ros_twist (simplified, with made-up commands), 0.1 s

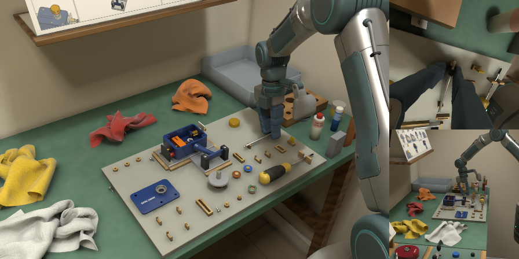R 492 -315 29, -22 3 -97, -97 11 23, 19. Base. Camera 13 436 695, 59 -53 -60, -66 -75 0

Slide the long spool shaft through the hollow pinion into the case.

twist: {linear: {x: 0.009, y: 0.004, z: -0.005}, angular: {x: 0.00, y: 0.00, z: 0.00}}
gripper: {position: 0.019}
cmd_vel: {linear: {x: 0.000, y: 0.000}, angular: {z: 0.00}}
